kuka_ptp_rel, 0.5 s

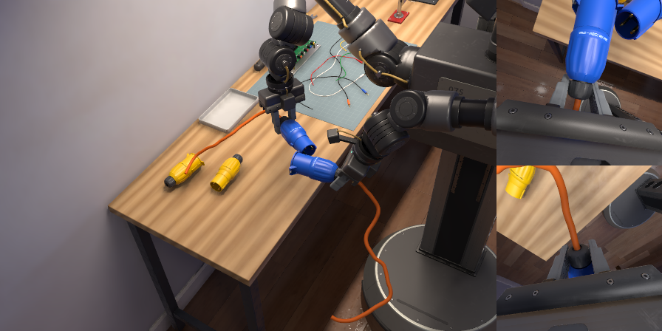R joints 4 131 4 135 -57 33 88, 328 -432 262, 6 8 -99, -86 52 -1, 32. L joints 125 -12 -104 90 -40 21 -55, 428 -220 259, 5 -47 -88, -99 -12 1, 33. Torso joints 689. Camera 1199 150 1191, -54 -45 -71, -55 83 -10

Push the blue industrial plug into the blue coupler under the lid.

R: PTP_REL {A1 -4.00, A2 0.29, A3 -1.16, A4 -7.76, A5 -0.89, A6 0.76, A7 -10.71}
R: GRIP(0.3)
L: PTP_REL {A1 -0.05, A2 0.10, A3 -0.03, A4 0.04, A5 0.04, A6 0.00, A7 -0.06}
L: GRIP(0.0)
